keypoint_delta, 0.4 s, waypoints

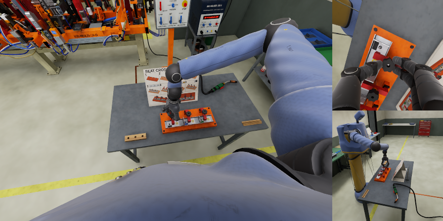R 43 741 415, 0 100 0, -49 0 87, 24, tips 0 -24 176, 15 22 177, -15 24 178. Base. Head -8 58. Camera 843, 0 85 52, 100 0 0

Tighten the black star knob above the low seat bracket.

R500500500513500504488499498t500497500i500503500m500503500 B500500500
